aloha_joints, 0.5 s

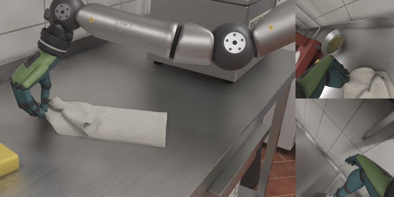R joints 98 16 -68 73 -120 93 -130, 663 -40 1239, 0 0 -100, 100 2 0, 96, tips 15 -12 123, 21 106 124, 4 106 125, -13 107 122, -28 104 102. L joints 57 24 -16 44 12 -78 35, 716 437 904, -15 -12 -98, -74 -64 19, 0, tips 15 -37 125, 22 -50 126, 4 -49 126, -12 -47 122, -28 -49 109. Camera 288 1147 1313, 23 -88 -42, -96 -28 7
[0.999, 0.411, -0.286, 0.761, 0.209, -1.355, 0.608, 0.00, 0.015, -0.037, 0.125, 0.022, -0.050, 0.126, 0.004, -0.049, 0.126, -0.012, -0.047, 0.122, -0.028, -0.049, 0.109, 1.706, 0.277, -1.190, 1.281, -2.097, 1.619, -2.265, 1.00, 0.015, -0.012, 0.123, 0.021, 0.106, 0.124, 0.004, 0.106, 0.125, -0.013, 0.107, 0.122, -0.028, 0.104, 0.102]

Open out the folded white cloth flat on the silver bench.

[1.040, 0.395, -0.289, 0.638, 0.208, -1.291, 0.581, 0.00, 0.016, -0.052, 0.120, 0.020, -0.042, 0.123, 0.004, -0.045, 0.124, -0.012, -0.047, 0.122, -0.028, -0.049, 0.109, 1.706, 0.277, -1.190, 1.280, -2.096, 1.619, -2.266, 1.00, 0.015, -0.012, 0.123, 0.021, 0.106, 0.124, 0.004, 0.106, 0.125, -0.013, 0.107, 0.122, -0.028, 0.104, 0.102]
